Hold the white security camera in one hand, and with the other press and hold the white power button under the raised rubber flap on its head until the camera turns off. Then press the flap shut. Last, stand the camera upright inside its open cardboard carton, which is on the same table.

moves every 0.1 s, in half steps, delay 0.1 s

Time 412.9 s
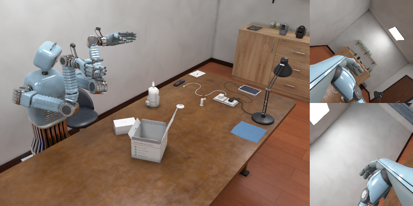C531 R427657605596496528528501404108t516523626i525655627m507655627r489656622l472656603e371732613 L455649704592500461461498408108t516477626i525345627m507345627r489344622l472344603e409711644

hold
R497494500e496490479 L497496500
R496486502e488470444 L496488502e505492509
R496478502e478452426 L496478502e507488516
R497474500e469440424 L499472502e505484517
R499472502e465434425 L499472502e500482513
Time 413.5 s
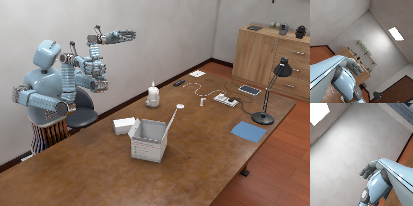C531 R427652605596495527527501404108t516523626i525655627m507655627r489656622l472656603e366722600 L455644704592500461461498408108t516477626i525345627m507345627r489344622l472344603e410708647

R498476499e461434430 L498476499e500486510
R501484496e466446444 L501482496e502490510
Re481472469 Le504498508
R501500498 L503500500
hold
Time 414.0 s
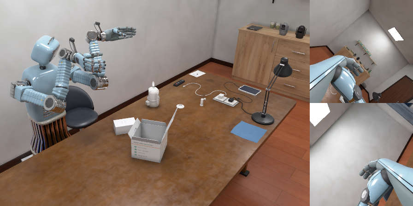C531 R427649605596495527528501404108t516523626i525655627m507655627r489656622l472656603e360711588 L455641704592500461461498408108t516477626i525345627m507345627r489344622l472344603e411706649

hold
hold
hold
L497500503
L497500510497494497500
L494502523493486497500
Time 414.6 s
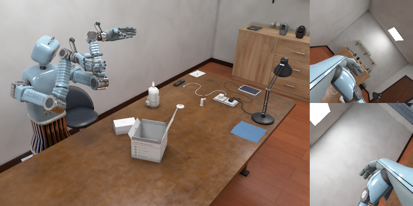C531 R427649605596496528528501404108t516523626i525655627m507655627r489656622l472656603e360711588 L455641704592500461461498408108t516477626i525345627m507345627r489344622l472344603e411706650

L491504536489478494500e502512501
L484506549488470490500e500516500
L473506558489462486500e503526503
L464504566489454481500e507532508
L452502569490448477500e505536507
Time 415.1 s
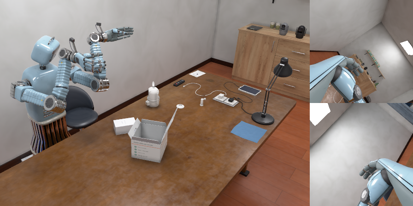C531 R427649605596496528528501404108t516523626i525655627m507655627r489656622l472656603e360711588 L450642718599488489487491401108t516477626i525345627m507345627r489344622l472344603e412712651

L436494566497444472500e505540509
L422484555506440467500e504544511
L413472538517440463500e502552510
R500500500 L409460511530442460500e501556514
L413448481544448461500e501558518
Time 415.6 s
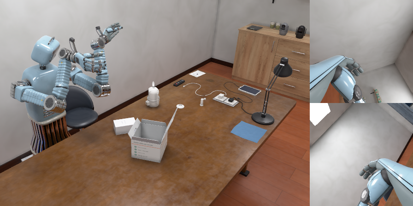C531 R427649605596496528528501404108t516523626i525655627m507655627r489656622l472656603e360711588 L432638734586462533533491406108t516477626i525345627m507345627r489344622l472344603e413721652

L428438447558456467500e501562521
L452436413571464475500e500564526
L488442385581478486500e497566529
L531456363586492502500e495566532
L573480353586504521500e492566535
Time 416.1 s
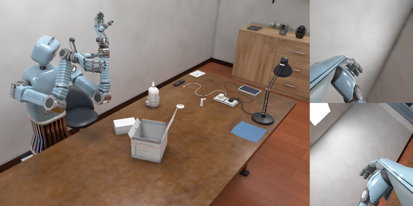C531 R427649605596496528528501404108t516523626i525655627m507655627r489656622l472656603e360711588 L416620716559423525565527429108t516477626i525345627m507345627r489344622l472344603e412737657

L616512357579514539500e491566536
L649552373567520557500e487564538
L669592403552522573500e484562539
L679632441530518586500e481560539
L672664482513512593500e479558539
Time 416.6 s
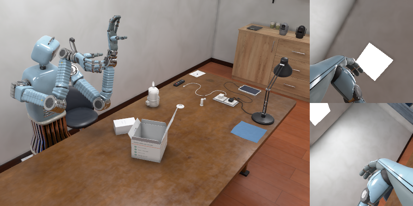C531 R427649605596496528528501404108t516523626i525655627m507655627r489656622l472656603e360711588 L450630679584456469531587461108t516477626i525345627m507345627r489344622l472344603e408754666

L652686525493502595500e477552538
L622698563477490592500e475548537
L586702590465478585500e474544535
L549696611458466574500e474540533
L513682624452454562500e475536531
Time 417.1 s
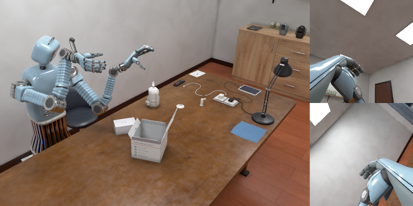C531 R427649605596496528528501404108t516523626i525655627m507655627r489656622l472656603e360711588 L488683688590529468458575449108t516477626i525345627m507345627r489344622l472344603e402769677

L484662628451448548500e478532531
L462642626453446536500e478528531
L449624621456446526500e479524529
L439602607462446518500e480522528
L435584589470450512500e483518525
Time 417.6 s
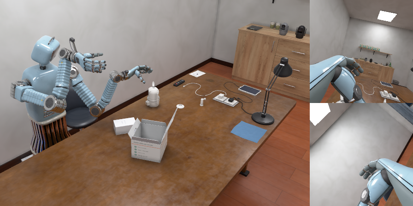C531 R427649605596496528528501404108t516523626i525655627m507655627r489656622l472656603e360711588 L482727723583554487471524407108t516477626i525345627m506345627r489344622l472344603e394778685

L439566572477456507500e486514520
L446550557482462506500e490510515
L458536543486470504500e493506512
L471522526492482501500e495504509
L484510513497490500500
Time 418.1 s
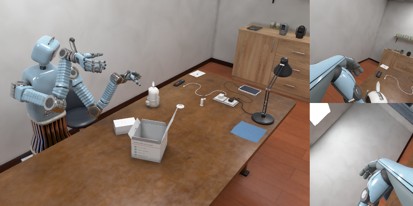C531 R427649605596496528528501404108t516523626i525655627m507655627r489656622l472656603e360711588 L467745742581558507507501400108t516477626i525345627m506345627r489344622l472344603e390781690

L493502505499496502500
hold
hold
L500526500e479514514
L500556500e457530540
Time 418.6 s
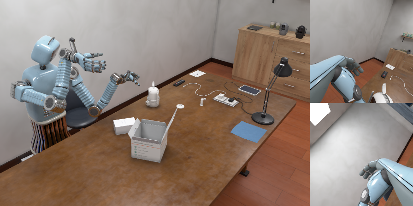C531 R427649605596496528528501404108t516523626i525655627m507655627r489656622l472656603e360711588 L465746744580559509512500401108t516477626i525345627m506345627r489344622l472344603e390782691

L500576500e444536560
L500584500e440532562
L498584499e444524560
L498578499e451516558
L499566502e464508551
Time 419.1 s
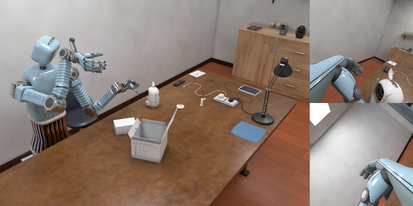C531 R427649605596496528528501404108t516523626i525655627m507655627r489656622l472656603e360711588 L465766744581558510512500401108t516477626i525345627m506345627r489344622l472344603e376790705

L499550502e476504540
L500526500e487502523
hold
L498498499
hold
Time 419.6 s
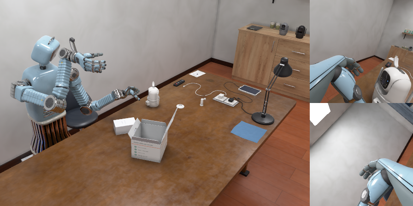C531 R427649605596496528528501404108t516523626i525655627m507655627r489656622l472656603e360711588 L465777744581559509512500401108t516477626i525345627m506345627r489344622l472344603e370791714

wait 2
Li500499500
Lt500503499i500495497m500497498r500499499
Lt500509497i500490494m500492496r500495497l500498498
Lt500512495i500488492m500488493r500490494l500494494
Lt500512493i500490493m500488492r500487492l501493493
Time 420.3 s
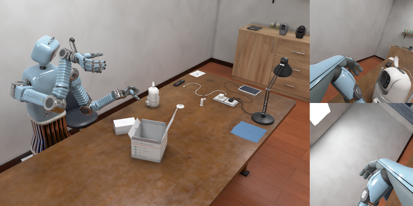C531 R427649605596496528528501404108t516523626i525655627m507655627r489656622l472656603e360711588 L465777744580559509512500401108t516482625i525338623m507340625r489341621l472344603e370791713

Lt500506496r500490493l499490489
Lt500503497l500494493
Lt500502498l499495495
hold
R498512496497496503500 L505504504503500497500
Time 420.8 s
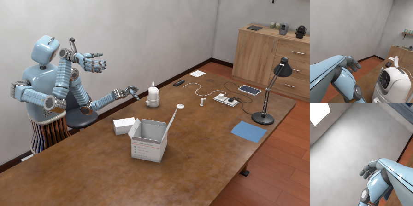C531 R427649605596496528528501404108t516523626i525655627m507655627r489656622l472656603e360711588 L465777744580559509512500401108t516490619i525330618m507330618r488329613l472335593e370791713

R499534486492488507500 L515514510503500490500
R497552475487480510500 L526522516502500481500
R497562469484476513500 L533530519502500476500
R497566472483474515500e449562448 L541536523503500471500
R497568472483472515500e444558452 L548540526504500470500
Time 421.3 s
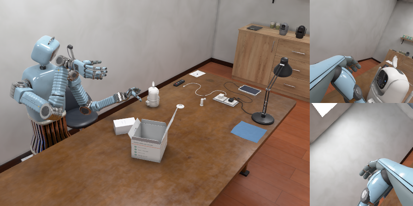C531 R427660601591506540541495409108t516523626i525655627m507655627r489656622l472656603e354723581 L471782747587548510512500401108t516491619i525330618m507330618r489329613l472333591e368791715

R497568472485472516500e442556458 L552536524505500475500
R497566472483472515500e442550463 L553528517501500486500
R499564473483474515500e442542466 L548520511501498493500
R500564472483474515500 L541512507500498497500
R499562473483472515500 L535508505
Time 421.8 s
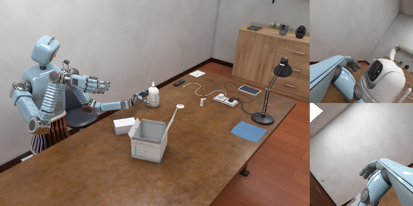C531 R426679595576526560564489424108t516523626i525655627m507655627r489656622l472656603e338737569 L485790752594531512512501401108t516491619i525330618m507330618r489329613l472333591e374789716

R499562473483472515500 L532508505
R500562474483474517500 L530510504
R502562476483474517500 L529508503
R502562476483474515500 L519506502
R500564474483474515500 L509502502
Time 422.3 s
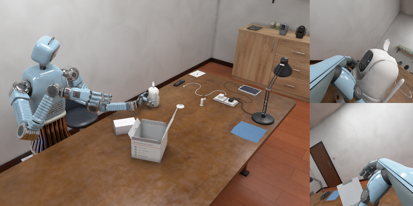C531 R425698588552546571583489446108t516523626i525655627m507655627r489656622l472656603e325742563 L494793754594531512513501401108t516491619i525330618m507330618r489329613l472333591e383786715

R499564476483472515500
R500564477483472515500
R502564478482474516500
R502564478480474515500
R500566477481474513500
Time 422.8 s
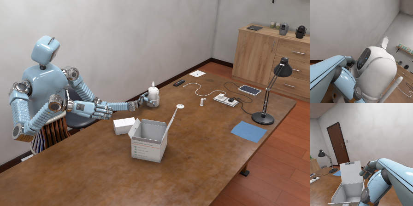C531 R424717582525564573596495471108t516523626i525655627m507655627r489656622l472656603e321742561 L496793754594531512513501401108t516491619i525330618m507330618r489329613l472333591e384785715

R500568477483474515500
R502568478483474515500
R501566480483474515500
R499560482484478513500
R500550484487482510500
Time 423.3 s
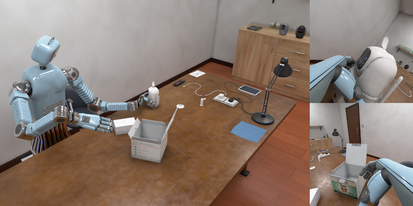C531 R423736575497576565600506497108t516523626i525655627m507655627r489656622l472656603e325739561 L496793754594531512513501401108t516491619i525330618m507330618r489329613l472333591e384785715

R500532490491488505500
hold
R498502499
hold
hold
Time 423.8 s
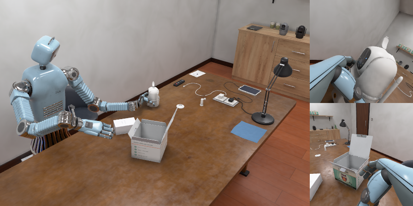C531 R423744573488580559599511506108t516523626i525655627m507655627r489656622l472656603e327737562 L496793754594531512513501401108t516491619i525330618m507330618r489329613l472333591e384785715

Lt500492505i500512508m500512508r500512508l500509510
Lt500489507
Li500512507m500512507r500511508
Lt500488503i500512503m500512503r500511504l501507507
Lt500490501i500498499m500512502r500512502l501511506
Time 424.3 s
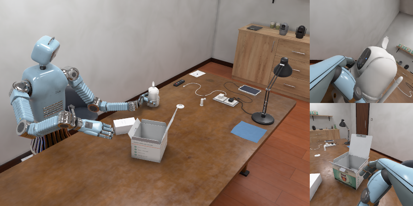C531 R423744573488580559599511506108t516523626i525655627m507655627r489656622l472656603e327737562 L495793754594531512513501401108t516481625i525341625m507341625r489341620l472341600e384785715

Lm500511501r500512501l501508505
R500498500 Lt500497502i500506503m500501501r500506500l500505501
L500498500t500501500i500515505m500502501
Lt500498500i499518505m500503501
Lt500494501i499514503m500505501
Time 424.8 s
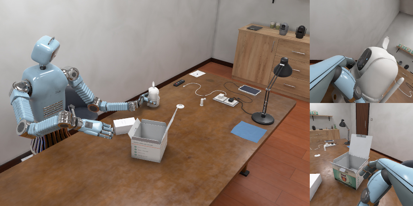C531 R423744573488580559599511506108t516523626i525655627m507655627r489656622l472656603e327737562 L495793754594531512513501401106t516472628i525348627m506351627r489354622l473352606e384785715

Lt500493502i499513502m500508501r500502500l500502500
Lt500488501i500514500m500511500r500509500l500509500
Lt500485500i500514500r500510500l500509500
Lt501482500l500507500
Lt501481502r500503501
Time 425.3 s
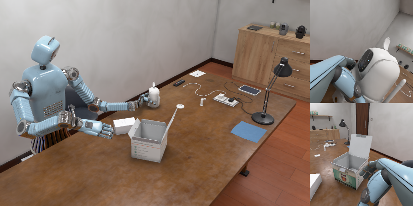C531 R423744573488580559599511506108t516523626i525655627m507655627r489656622l472656603e327737562 L496793753594531512512501401102t516475626i525356628m506356627r489358622l473360606e384785715

L499498502
Li499519503r500504502
R498500499
hold
hold
hold
